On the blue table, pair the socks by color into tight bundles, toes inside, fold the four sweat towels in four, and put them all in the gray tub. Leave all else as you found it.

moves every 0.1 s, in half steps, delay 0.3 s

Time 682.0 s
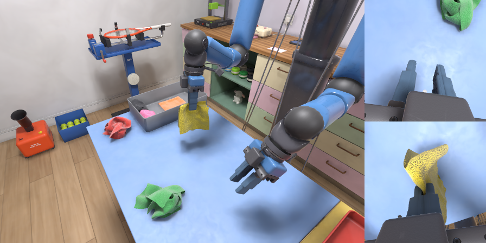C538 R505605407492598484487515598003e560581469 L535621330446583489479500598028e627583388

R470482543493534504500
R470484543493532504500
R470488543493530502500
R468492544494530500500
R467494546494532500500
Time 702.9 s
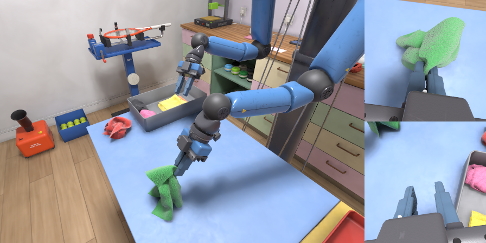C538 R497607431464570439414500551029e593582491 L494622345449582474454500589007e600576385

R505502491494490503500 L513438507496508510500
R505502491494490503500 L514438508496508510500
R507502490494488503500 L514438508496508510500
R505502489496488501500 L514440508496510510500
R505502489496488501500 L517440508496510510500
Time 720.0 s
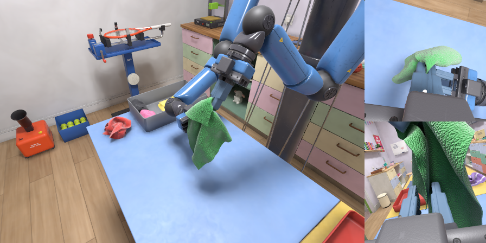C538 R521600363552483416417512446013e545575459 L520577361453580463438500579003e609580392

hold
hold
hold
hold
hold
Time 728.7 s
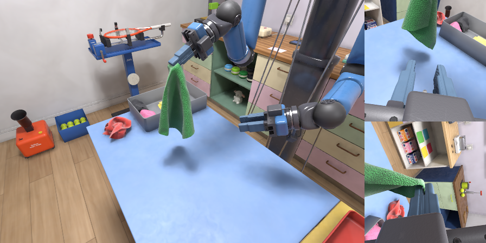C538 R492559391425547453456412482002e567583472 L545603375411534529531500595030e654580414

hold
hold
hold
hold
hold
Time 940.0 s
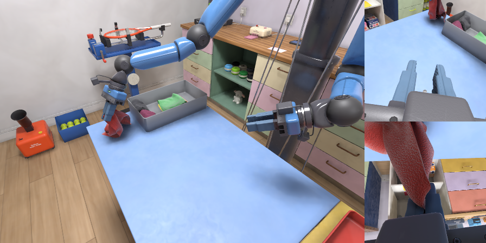C538 R420620411458579456573501432007e520563465 L549598369412538529531500595027e651581415

R511432491489494512500
R514434488490494510500
R517438486492494511500
R525442480495494511500
R532440475496494510500
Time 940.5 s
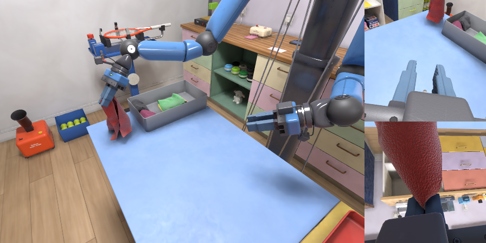C538 R423600409451569446576502435007e527568468 L549598369412538529531500595027e651581415

R540440472495492509500
R547442468495492509500
R550444468496492510500
R552448466496492510500
R553454468495492509500
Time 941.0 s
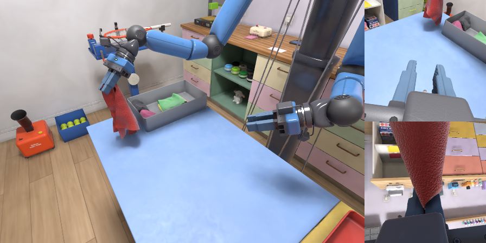C538 R433582402448560439580507440007e534572467 L549598369412538529531500595027e651581415

R553460471496492510500
R553466476499494510500
R556470479500494508500
R563474480503492508500
R568476482502492510500
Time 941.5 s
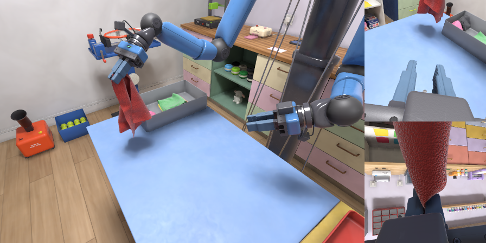C538 R448570393447553434582513445007e542576467 L549598369412538529531500595027e651581415

R572478486502492510500
R575478489503492508500
R573478490503492508500
R571482490503492508500
R566484492502494507500
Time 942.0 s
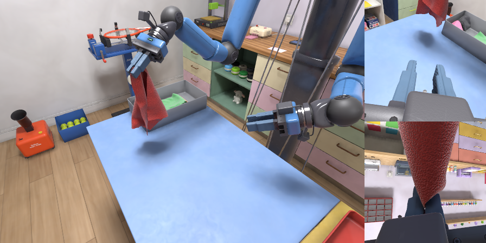C538 R466564389447550431584521451007e552579468 L549598369412538529531500595027e651581415

R559486493502494507500
R548488493502494507500
R538490495501496504500
R523494497
hold
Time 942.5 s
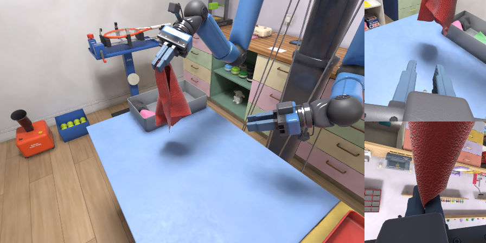C538 R484559387448547429585529456007e560582471 L549598369412538529531500595027e651581415

hold
hold
hold
hold
hold
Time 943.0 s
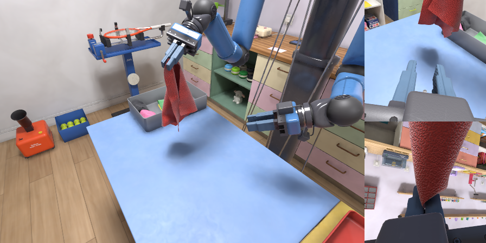C538 R488558387448547429585530457007e562582471 L549598369412538529531500595027e651581415

hold
hold
hold
hold
hold
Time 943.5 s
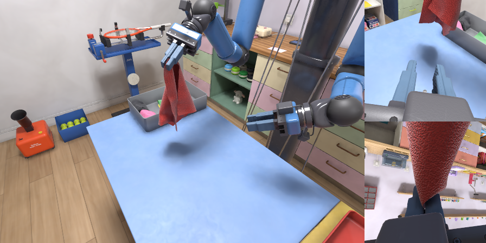C538 R488558387448547429585530457007e562582471 L549598369412538529531500595027e651581415

hold
hold
hold
hold
hold
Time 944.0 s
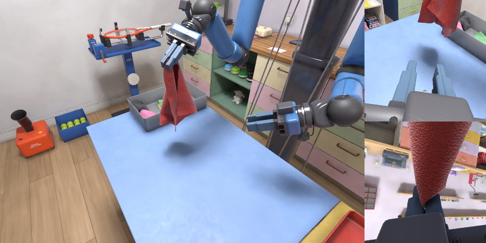C538 R488558387448547429585530457007e561582471 L549598369412538529531500595027e651581415

hold
hold
hold
hold
hold
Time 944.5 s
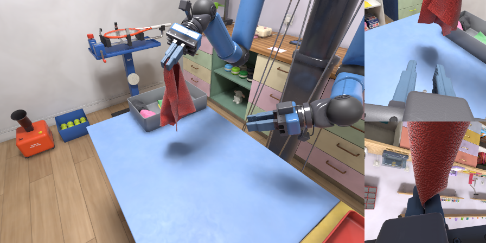C538 R488558387448547429585530457007e561582471 L549598369412538529531500595027e651581415

hold
hold
hold
hold
hold
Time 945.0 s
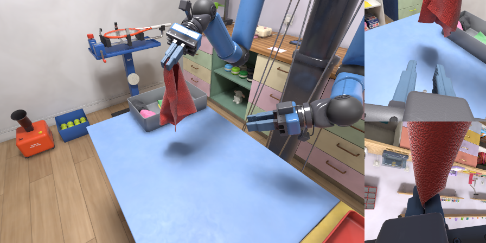C538 R488558387448547429585530457007e562582471 L549598369412538529531500595027e651581415

hold
hold
hold
hold
hold
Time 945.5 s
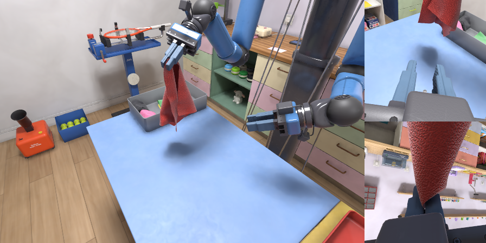C538 R488558387448547429585530457007e562582471 L549598369412538529531500595027e651581415

hold
hold
hold
hold
R501498499503494503500 L499498499500502500500
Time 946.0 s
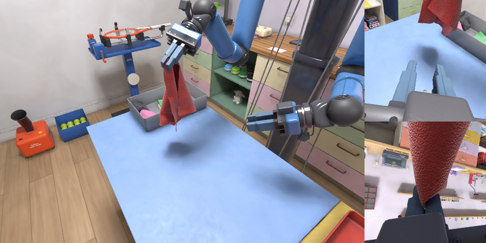C538 R488558387448547429585530457007e562582471 L549598369412538529531500595027e651581415

R501496499506488506500 L496498499
R503494497506486506500 L493498499500502503500
R503494497506486506500 L490500499
R503494497507484507500 L490500499500502500500
R504494496507482507500 L492498500500504500500
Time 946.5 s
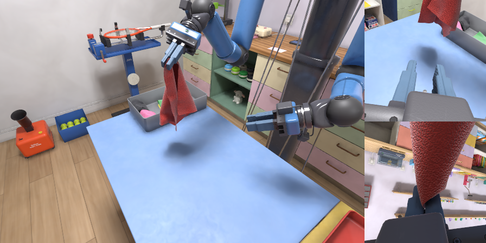C538 R488557386453548426588534466007e560582471 L548598369412537530532500595027e650581414

R504494496507482507500 L492498500501504501500
R503494497509482508500 L490498499
R506494497509480508500 L490498499500502503500
R506492497509480508500 L490498499500504503500
R504492496509480508500 L490498499
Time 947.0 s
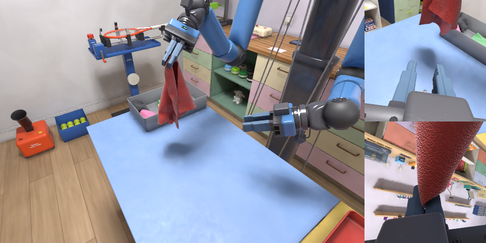C538 R489556385461550423589542482007e556581469 L546598369412536532535500594027e648582411

R504492496509478508500 L490498499500504500500
R504492496510478507500 L489498497501504501500
R504492496510478507500 L487500499
R504494496509478508500 L489500500501504501500
R504492496509480508500 L490498499500504503500
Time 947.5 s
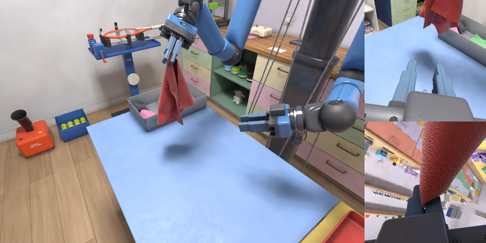C538 R490554384473554421587550504007e551579466 L543597368413534536538500593027e646583408

R504492496510480510500 L490498499
R504492496509480508500 L490498499500502500500
R504494496509480508500 L490498499501504501500
R504494496509480508500 L490498499500504503500
R504494496507482507500 L490498499
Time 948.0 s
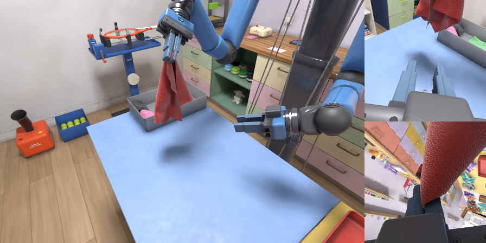C538 R491552383484559421579555525007e544576462 L539597368414533538540500592027e644583405

R503492497507482507500 L492498500500502500500
R504494499507484507500 L493500499501504501500
R504494499507486507500 L493498499
R503494497506486506500 L493498499
R503494497504488504500 L494500500500502500500
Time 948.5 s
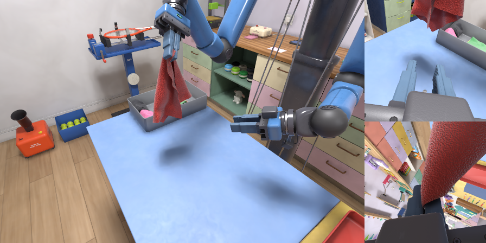C538 R492550382493564424569558543007e539572458 L537597368414531541543500590027e641584402

R503498500504492501500 L497500500
hold
L500498500
hold
hold
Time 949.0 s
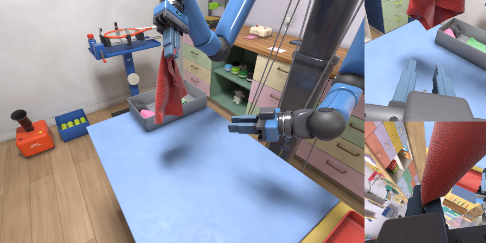C538 R493550381498567426563558551007e536570456 L535597367415531542544500590027e640584401

hold
hold
hold
hold
hold
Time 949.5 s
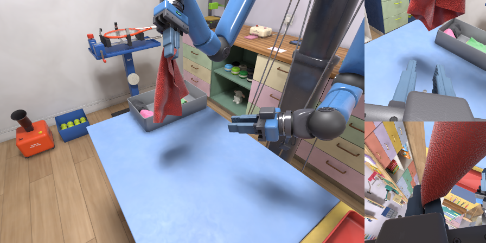C538 R493550381498567426563558551007e536570456 L535597367415531542544500590027e640584401

hold
hold
hold
hold
hold
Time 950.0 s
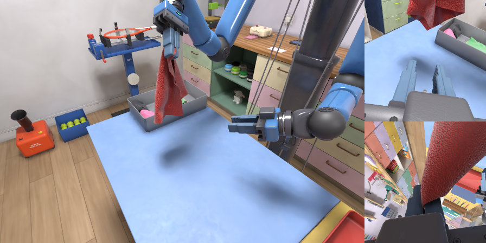C538 R493549381498567426563558551007e536570456 L535597367415531542544500590027e640584401

hold
hold
hold
hold
hold
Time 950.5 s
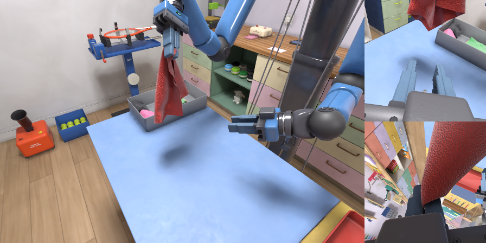C538 R493550381498567426563558551007e536570456 L535597367415531542544500590027e640584401

hold
hold
hold
hold
hold
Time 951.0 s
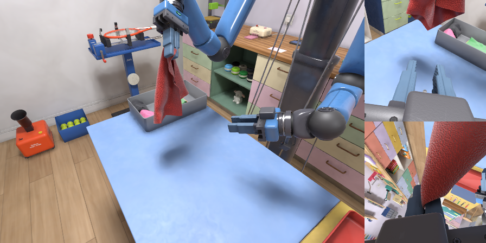C538 R493550381498567426563558551007e536570456 L535597367415531542544500590027e640584401

hold
L482500513501494504500
L462502528503488511500
L451502536504484513500
L446502539504480513500
L440502542505478515500
L439502544503478517500
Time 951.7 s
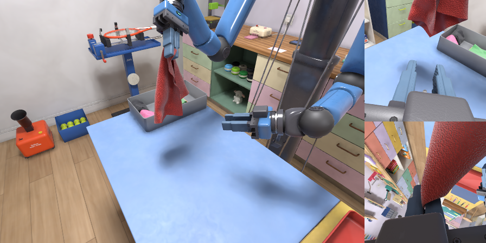C538 R493550381498567426563558551007e536570456 L527597373409524534535501594027e643584402

L440504542505478515500
L444502541505480515500
L451502536503482514500
L458502529503484511500
L476502519
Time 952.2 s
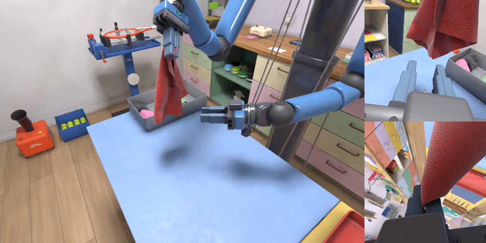C538 R493549381498567426563558551007e536570456 L511598384402510518518501598027e644584399

hold
hold
hold
L500498500
hold
